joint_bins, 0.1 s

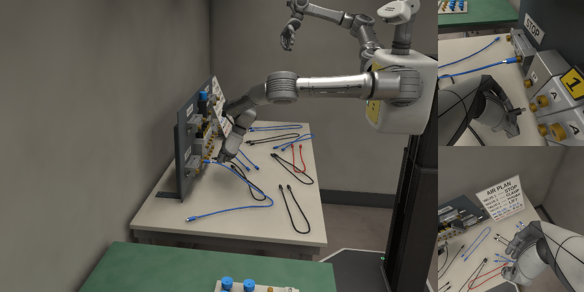R joints 86 112 -73 84 -54 91 -127, 464 -497 505, -13 74 -66, 60 -47 -64, 24, tips 15 30 134, 25 71 135, 6 70 135, -11 71 131. L joints 88 24 -103 64 -107 65 -6, 739 33 80, 50 -36 -79, 1 -91 42, 0, tips 18 -40 122, 19 -62 123, 7 -49 68, -11 -46 60. Torso joints 743. Base. Camera 471 1555 759, 16 -91 -37, -99 -17 0

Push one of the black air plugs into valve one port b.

128 128 128 128 128 128 128 59 128 128 128 128 128 128 128 128 128 128 128 128 128 128 128 128 128 128 128 1 128 128 128 128 128 128 128 128 128 128 128 128 128 128 128 128
